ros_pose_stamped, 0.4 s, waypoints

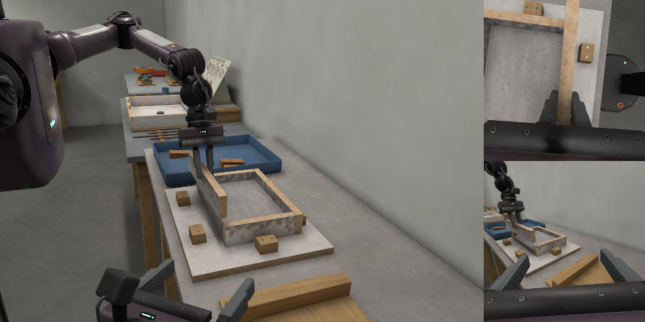R 339 -376 180, 70 71 -7, 71 -69 11, 110. L 448 80 123, 1 -35 -93, -100 -4 0, 19. Base. Camera 259 -733 490, 31 88 -37, 95 -33 2
right_pose: {position: {x: 0.3391, y: -0.3762, z: 0.1799}, orientation: {x: -0.658, y: -0.318, z: -0.643, w: 0.228}}
right_gripper: {position: 0.1100}
left_pose: {position: {x: 0.4478, y: 0.0802, z: 0.1227}, orientation: {x: 0.709, y: -0.682, z: 0.130, w: 0.125}}
left_gripper: {position: 0.0186}
base: {forward: 0.0000, left: 0.0000, turn_left: 0.000}

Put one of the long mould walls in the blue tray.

right_pose: {position: {x: 0.3391, y: -0.3752, z: 0.1803}, orientation: {x: -0.658, y: -0.319, z: -0.643, w: 0.227}}
left_pose: {position: {x: 0.4771, y: 0.2213, z: 0.1262}, orientation: {x: 0.856, y: -0.485, z: 0.155, w: 0.091}}
left_gripper: {position: 0.0000}
base: {forward: 0.0000, left: -0.0001, turn_left: 0.000}
